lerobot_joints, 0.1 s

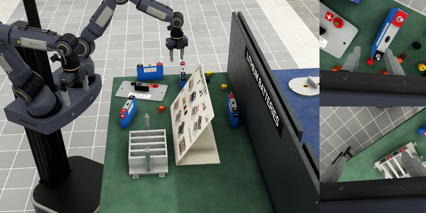R joints 2 2 14 97 -20 85 14, 375 -241 1202, 0 0 -100, 0 100 0, 110. L joints 21 30 -11 77 -13 64 -68, 474 474 1024, -1 0 -100, 69 72 -1, 47. Torso joints 583. Base. Camera 1271 -1191 2071, -39 70 -60, 89 46 -3
{"right_j1.pos": 2.3, "right_j2.pos": 1.9, "right_j3.pos": 13.9, "right_j4.pos": 97.4, "right_j5.pos": -20.1, "right_j6.pos": 85.2, "right_j7.pos": 14.2, "right_grip.pos": 100, "left_j1.pos": 20.6, "left_j2.pos": 30.4, "left_j3.pos": -10.9, "left_j4.pos": 77.1, "left_j5.pos": -13.4, "left_j6.pos": 63.9, "left_j7.pos": -68.4, "left_grip.pos": 43, "t1.pos": 583.2, "forward.pos": 0.0, "left.pos": 0.0, "turn_left.pos": 0.0}

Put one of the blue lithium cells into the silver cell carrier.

{"right_j1.pos": 2.3, "right_j2.pos": 1.9, "right_j3.pos": 13.9, "right_j4.pos": 97.4, "right_j5.pos": -20.1, "right_j6.pos": 85.2, "right_j7.pos": 14.3, "right_grip.pos": 100, "left_j1.pos": 25.4, "left_j2.pos": 35.0, "left_j3.pos": -7.5, "left_j4.pos": 71.0, "left_j5.pos": -14.0, "left_j6.pos": 64.5, "left_j7.pos": -84.0, "left_grip.pos": 43, "t1.pos": 583.2, "forward.pos": -0.3, "left.pos": 0.0, "turn_left.pos": 0.0}
